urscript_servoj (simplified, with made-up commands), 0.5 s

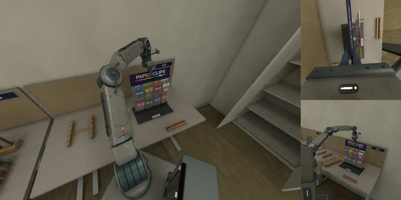R joints 43 50 -70 59 36 87 39, 204 -608 399, -20 -14 -97, -70 71 4, 12. Torso joints 610. Base. Head -69 43. Camera -47 72 787, 26 -69 -68, -94 -35 0
servoj([0.7421, 0.8768, -1.2156, 1.0244, 0.6301, 1.5098, 0.6743])
rq_move(226)
set_torso([0.610])
set_base([0.000, 0.000, 0.0000])
set_head([-1.2101, 0.7469])

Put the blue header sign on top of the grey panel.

servoj([0.7127, 0.8468, -1.2238, 1.0947, 0.6319, 1.4629, 0.6550])
set_base([0.000, 0.000, -0.0003])
set_head([-1.2072, 0.7468])
